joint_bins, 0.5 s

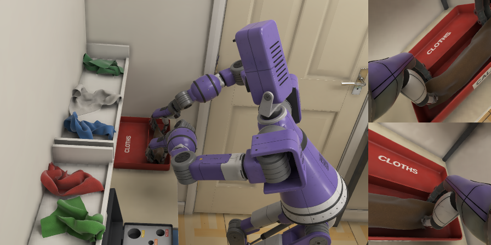R joints 101 66 -99 94 42 -39 63, 558 -359 34, 1 0 -100, 99 -14 1, 26, tips 15 27 124, 21 67 125, 4 67 126, -12 67 122. L joints 94 -5 -94 76 28 -79 88, 515 -160 33, 0 0 -100, -100 3 0, 26, tips 15 -26 125, 21 -67 125, 4 -67 125, -13 -67 122. Torso joints 374. Base. Camera 242 1267 1305, 10 -80 -59, -98 -19 9

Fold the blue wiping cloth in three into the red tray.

153 138 123 144 148 112 114 68 128 128 128 128 128 128 128 128 128 128 128 128 140 131 140 145 137 109 123 69 128 128 128 128 128 128 128 128 128 128 128 128 127 128 128 128
